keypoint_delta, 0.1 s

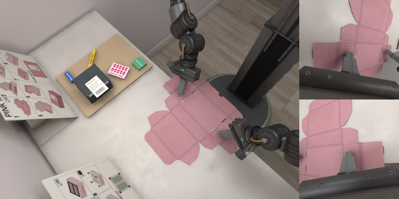R 74 842 402, -17 82 -54, -73 26 63, 0. L 224 844 215, -51 82 27, -44 -52 74, 0. Base. Camera 864, -7 91 40, 100 7 0

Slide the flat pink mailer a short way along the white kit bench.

R533488483510492485484497500 L504496466494485520492489522 B500500500
